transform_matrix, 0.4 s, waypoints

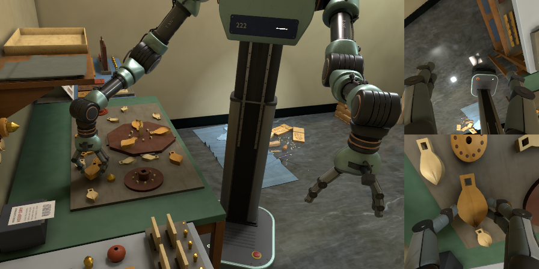R 416 -539 49, 0 -1 -100, -22 97 -1, 46, tips 0 -31 145, 12 32 146, -12 31 146. L 657 237 261, 0 0 -100, 0 -100 0, 126, tips 0 75 145, 12 -74 147, -12 -74 147. Base. Camera 1282 6 720, -87 -15 -47, -19 98 5
right matrix: -0.975 -0.223 0.003 0.416 -0.223 0.975 -0.008 -0.539 -0.001 -0.008 -1.000 0.049; gripper: 0.046; thumb: 0.000 -0.031 0.145; index: 0.012 0.032 0.146; middle: -0.012 0.031 0.146
left matrix: 1.000 0.000 -0.003 0.657 0.000 -1.000 0.001 0.237 -0.003 -0.001 -1.000 0.261; gripper: 0.126; thumb: 0.000 0.075 0.145; index: 0.012 -0.074 0.147; middle: -0.012 -0.074 0.147
base: 0.000 0.000 0.000

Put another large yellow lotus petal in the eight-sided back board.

right matrix: -0.954 -0.298 0.000 0.313 -0.298 0.954 -0.004 -0.520 0.001 -0.004 -1.000 0.064; gripper: 0.031; thumb: 0.000 -0.014 0.140; index: 0.012 0.017 0.143; middle: -0.012 0.016 0.144
left matrix: 1.000 0.000 -0.001 0.656 0.000 -1.000 0.001 0.237 -0.001 -0.001 -1.000 0.262
